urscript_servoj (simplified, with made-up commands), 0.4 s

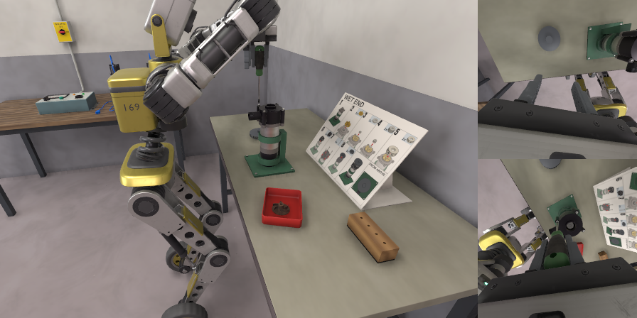R joints 129 -1 -93 75 -51 96 -1, 357 79 406, 0 0 -100, 98 -19 0, 32. L joints 120 66 -87 109 113 -113 30, 360 301 367, 0 0 -100, -31 -95 0, 58. Torso joints 369. Base. Camera 118 -868 565, 14 86 -49, 98 -17 -2
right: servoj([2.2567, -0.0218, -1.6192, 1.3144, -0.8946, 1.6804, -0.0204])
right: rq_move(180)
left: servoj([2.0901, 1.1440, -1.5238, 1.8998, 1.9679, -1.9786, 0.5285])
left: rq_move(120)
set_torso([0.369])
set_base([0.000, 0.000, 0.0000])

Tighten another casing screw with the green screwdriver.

right: servoj([2.1476, -0.0267, -1.4785, 1.3085, -1.0227, 1.7756, -0.8814])
right: rq_move(202)
left: servoj([2.0896, 1.1443, -1.5242, 1.9012, 1.9674, -1.9776, 0.5290])
